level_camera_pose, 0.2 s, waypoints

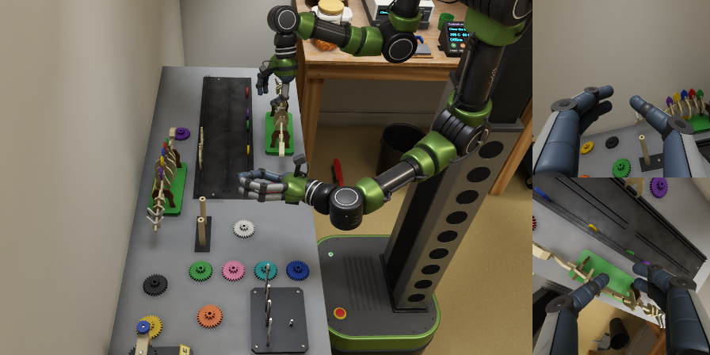R 52 909 1221, -31 95 7, -61 -26 75, 31, tips 0 -25 146, 12 23 147, -12 24 147. L -9 818 779, -99 -12 1, -3 34 94, 22, tips 0 20 145, 12 -19 147, -12 -19 147. Base. Camera 1945, 4 72 70, 100 -5 0
R513727555469595507439474575031t500500500i500500500m500500500 L498704445401488501497534594022t500500500i500500500m500500500 B500500500

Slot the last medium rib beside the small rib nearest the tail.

R508728554451587500420455538031
